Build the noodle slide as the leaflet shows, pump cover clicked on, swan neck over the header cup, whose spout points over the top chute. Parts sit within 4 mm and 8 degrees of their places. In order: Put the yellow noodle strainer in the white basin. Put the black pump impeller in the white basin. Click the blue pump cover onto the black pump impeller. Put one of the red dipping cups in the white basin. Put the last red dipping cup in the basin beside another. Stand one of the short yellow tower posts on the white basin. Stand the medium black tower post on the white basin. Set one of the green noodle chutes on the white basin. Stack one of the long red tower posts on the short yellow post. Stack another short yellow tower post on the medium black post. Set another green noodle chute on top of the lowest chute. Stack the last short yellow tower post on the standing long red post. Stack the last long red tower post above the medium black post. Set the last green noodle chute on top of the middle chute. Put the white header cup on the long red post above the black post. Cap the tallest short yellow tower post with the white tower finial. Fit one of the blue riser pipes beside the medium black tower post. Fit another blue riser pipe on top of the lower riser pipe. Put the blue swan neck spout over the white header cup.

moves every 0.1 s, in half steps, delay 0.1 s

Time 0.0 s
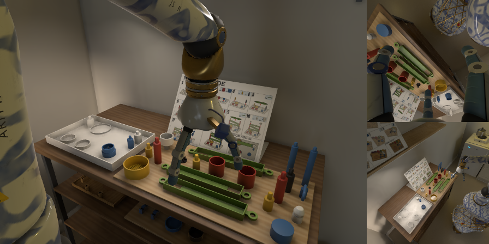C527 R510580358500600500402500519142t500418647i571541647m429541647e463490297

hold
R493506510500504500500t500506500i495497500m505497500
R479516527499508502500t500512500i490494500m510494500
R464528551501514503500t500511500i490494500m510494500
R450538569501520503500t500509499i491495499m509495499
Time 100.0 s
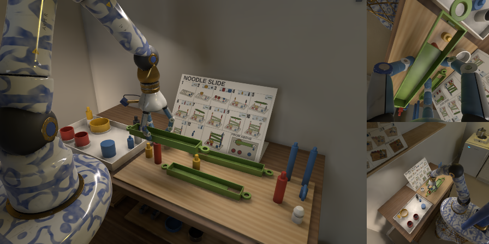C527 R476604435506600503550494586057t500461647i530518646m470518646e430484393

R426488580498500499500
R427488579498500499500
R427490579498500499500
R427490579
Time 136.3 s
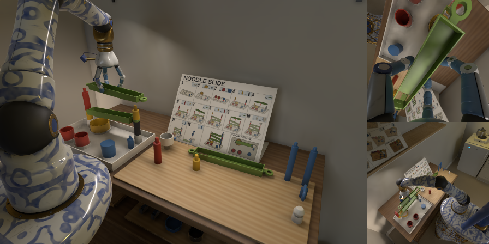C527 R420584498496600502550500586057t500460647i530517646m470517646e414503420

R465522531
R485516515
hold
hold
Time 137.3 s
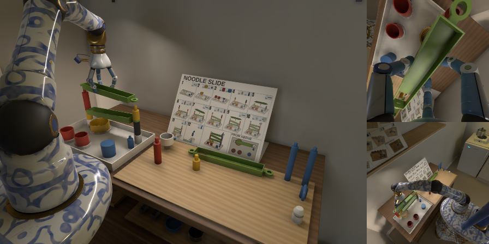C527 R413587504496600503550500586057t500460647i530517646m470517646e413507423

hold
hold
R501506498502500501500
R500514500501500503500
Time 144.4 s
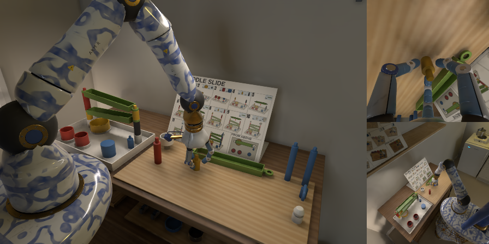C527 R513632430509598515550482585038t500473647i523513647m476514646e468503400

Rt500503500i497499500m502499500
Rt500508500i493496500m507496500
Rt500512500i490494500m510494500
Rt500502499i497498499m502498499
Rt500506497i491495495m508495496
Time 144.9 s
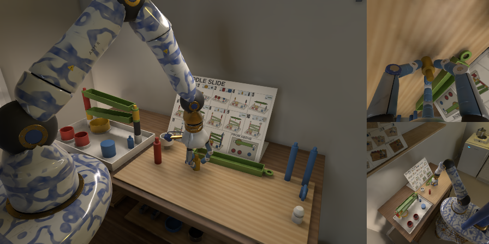C527 R513633430509598515550482585026t500480647i518510647m482511647e468503400

Rt500512494i484491491m516491491
Rt500516493i481489489m520489489
hold
Rm518490490
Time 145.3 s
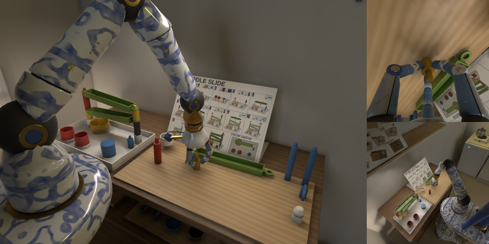C527 R513633430509598515550482585022t500481646i516509646m483510646e468503400

hold
hold
R500480500
R500458500
R500438500
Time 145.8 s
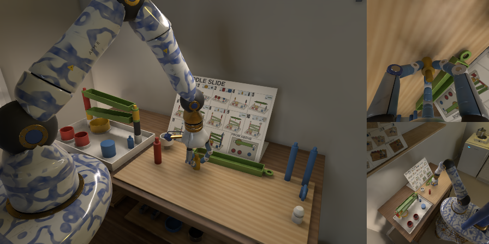C527 R513631430509598515549483585022t500481646i516509646m483510646e467502400

R500424500
R498408499
R496398503
R485396510500498500500
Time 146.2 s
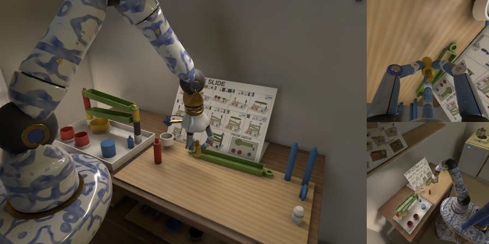C527 R513615430509598516550482585022t500481646i516509646m483510646e458494395

R471400521498496499500
R451414533497492501500
R433432546499488502500
R421456555499486502500
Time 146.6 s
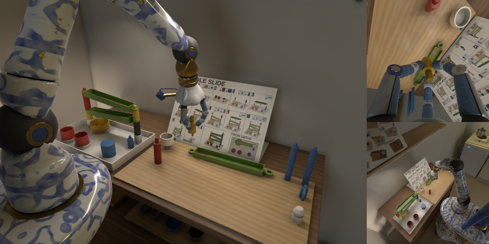C527 R507594434509598516547482587022t500481646i516509646m483510646e445485389

R412472560497486501500
R411482561497486501500
R409488560499486502500
R409488560499484502500
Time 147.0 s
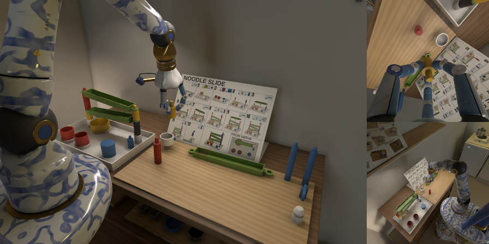C527 R489587447507599515538483591022t500481646i516509646m483510646e437482386

R408488562499484502500
R408488562499484502500e471504516
R409490560499484502500
R409488560500486500500
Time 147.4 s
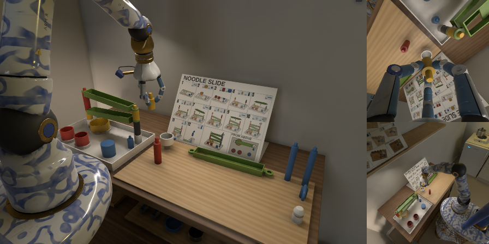C527 R469584460505599515527485595022t500481646i516509646m483510646e431483389

R412488560500486500500
R409488560499484502500
R411488561499484502500
R411488561500486500500
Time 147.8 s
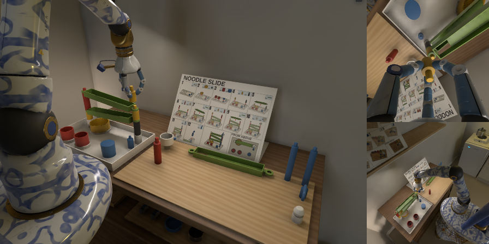C527 R449582473503599514516486598022t500481646i516509646m483510646e426485394

R409488560502486501500
R409490560502484501500
R409490560499484502500
R411488561499486502500
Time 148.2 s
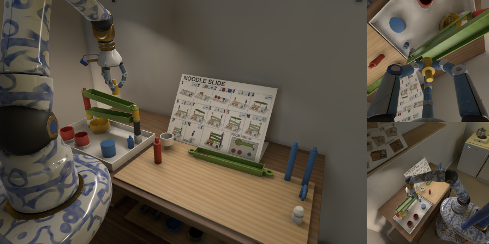C527 R428579488502599514504486599022t500481646i516509646m483510646e419490405

R411488561500486500500t500514493i482491491m518489490
R412490560500484500500
R410492559502484501500
R415496557502486501500
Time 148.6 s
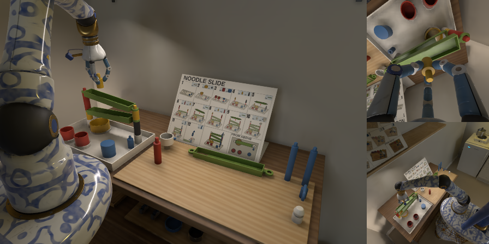C527 R410577500500599512494488599022t500481646i516509646m483510646e415497413

R422502554500488500500
R442514542500490500500
R464520526502494501500
R484514509
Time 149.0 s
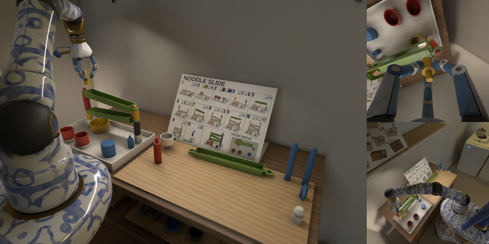C527 R393578512500599512485488598022t500481646i516509646m483510646e407510425

hold
R500500500
hold
R499500502
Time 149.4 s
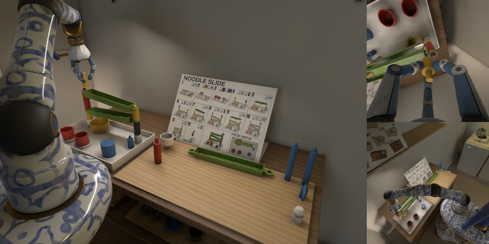C527 R392580512499599513484487598022t500481646i516509646m483510646e407511425

R491500509
R484500514
R483504516
R486506513
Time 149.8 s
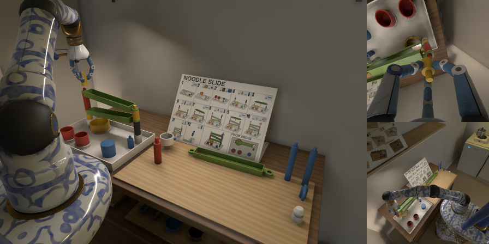C527 R390580515499599513484487598022t500481646i516509646m483510646e406513426

R492508507
R496508503501500503500
R499510502
R502512501
